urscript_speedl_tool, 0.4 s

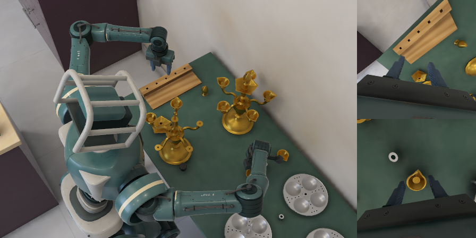R 294 1606 712, -1 100 -1, 18 -1 -98, 59. L -78 1466 1131, 1 100 0, 94 -1 -34, 59. Base. Camera 2403, 0 86 52, 100 0 0

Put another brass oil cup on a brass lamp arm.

speedl(in_tool([0.001, 0.000, 0.010, 0.00, 0.00, 0.00]), a=5) # right
rq_move(119) # right
speedl(in_tool([0.000, 0.000, 0.000, 0.00, 0.00, 0.00]), a=5) # left
rq_move(118) # left
set_base([0.000, 0.000, 0.000])
